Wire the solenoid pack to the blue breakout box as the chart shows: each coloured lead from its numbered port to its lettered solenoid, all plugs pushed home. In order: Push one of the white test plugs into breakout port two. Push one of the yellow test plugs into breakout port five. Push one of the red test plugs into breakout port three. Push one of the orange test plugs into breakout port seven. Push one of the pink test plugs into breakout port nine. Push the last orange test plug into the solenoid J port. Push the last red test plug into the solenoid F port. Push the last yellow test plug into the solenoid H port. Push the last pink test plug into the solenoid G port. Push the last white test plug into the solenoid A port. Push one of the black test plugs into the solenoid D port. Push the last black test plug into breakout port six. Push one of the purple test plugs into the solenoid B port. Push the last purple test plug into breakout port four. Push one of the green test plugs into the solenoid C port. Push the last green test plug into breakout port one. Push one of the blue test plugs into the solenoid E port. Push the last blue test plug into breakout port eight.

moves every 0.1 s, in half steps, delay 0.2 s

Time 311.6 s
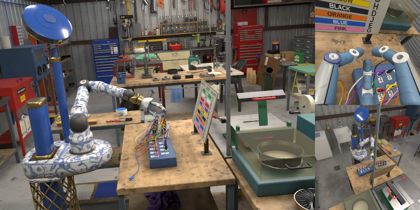C515 R500634689586541469460517410018t500483647i515509647m485509647e371596736

R437526398535550490500e500546521
R437526398535554490500e510540518
R439528401534558488500e517528511
R442528404532560484500e527520508
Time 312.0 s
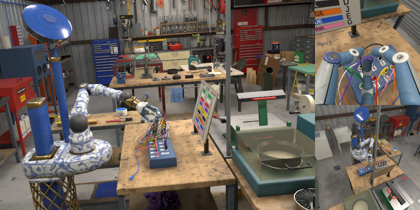C515 R489638671577545455438538432018t500483647i515509647m485509647e370602739

R449528412529560482500e535526510
R453528419526560481500e544530510
R457526426523560480500e553538509
R462526432521562479500e560536506
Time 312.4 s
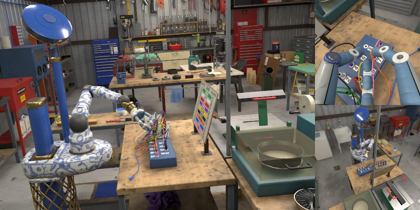C515 R475646649556551435423561481018t500483647i515509647m485509647e377607740

R469528440518562479500e566534500
R474526444515562478500e571532495
R477526446514562476500e571524493
R480528452513562474500e574514484
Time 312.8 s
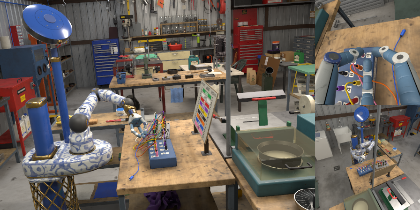C515 R467652635531555422435572525018t500483647i515509647m485509647e391614741

R483530452512562475500e580504474
R484532454509562475500e581506469
R487536455509562475500e583506463
R486542453509562475500e585502455
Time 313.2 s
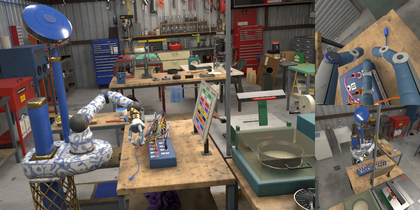C515 R463658624503558419469578555018t500483647i515509647m485509647e408617736

R486552450507560476500e583508452
R485562449505556477500e583510443
R485568451504544482500e569504446
R486566458502530487500e554502452
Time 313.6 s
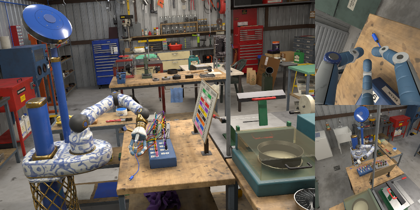C515 R459670613478564427511576564018t500483647i515509647m485509647e427619725

R491554471502516492500e535494465
R495540482502506495500e520494478
R496520493
hold
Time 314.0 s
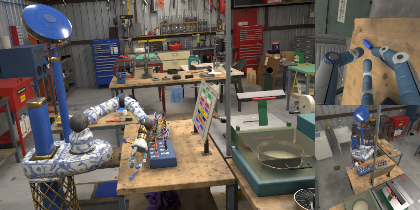C515 R457683606471567431526574561018t500483647i515509647m485509647e435619717

hold
R500500500
hold
R499502494
R498506488
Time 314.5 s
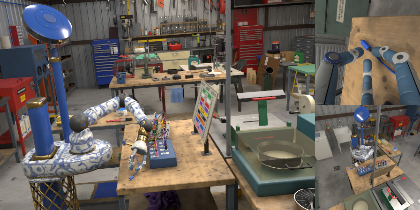C515 R456683606472567431526574562018t500483647i515509647m485509647e435619717

R496512484
R498514483
R497516481
R495520482
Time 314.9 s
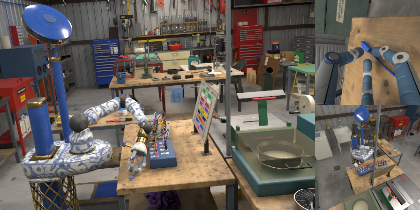C515 R456686603472567431526574562018t500483647i515509647m485509647e438620714

R497520486
R498518492
R500514496
R499512498i500501500
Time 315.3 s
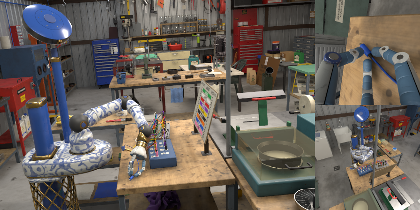C515 R455689600471567431526574562018t500483647i515509647m485509647e440622712

hold
Ri500505501m499504501
Rm499506502
Ri501507502m499507502
Ri489498499m511498499
Ri482494490m518494490
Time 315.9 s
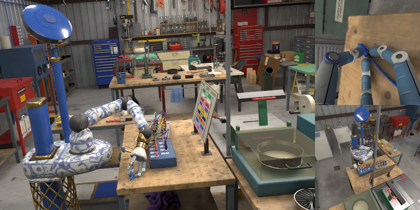C515 R455691600472567431526574561015t500483647i514505646m486505645e440623712

hold
Ri488498493m511498493
Ri489500494m511500495
hold
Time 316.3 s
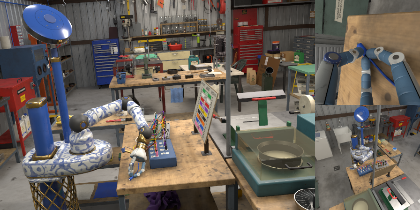C515 R455691600472567431526574562007t500483647i509501643m491501643e440623712

hold
hold
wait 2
Ri482494488m518494488
hold
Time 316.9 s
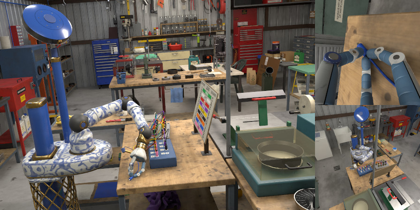C515 R455691600472567431526574562007t500483647i509502643m491502644e440623712

hold
Ri482496489
hold
Rm518496489
hold
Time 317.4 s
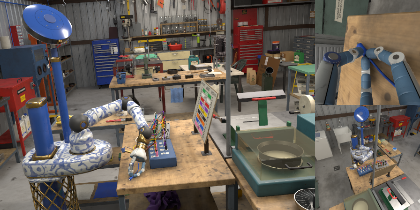C515 R455691600472567431526574562007t500483647i509501643m491501643e440623712

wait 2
R500474500
R503444501502500499500e490462503
R505420502503502494500e485440502
R510406501503504489500e481434499
R518394504505508481500e477426495
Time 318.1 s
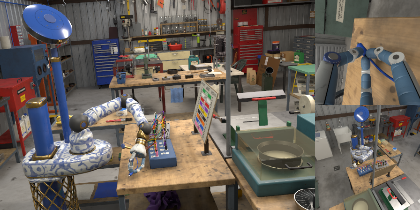C515 R456680600473569432528573563007t500483647i509501643m491501643e438615712

R528384510510510472500
R537382514514514460500
R545388519519520451500
R554398527524524448500e466420471
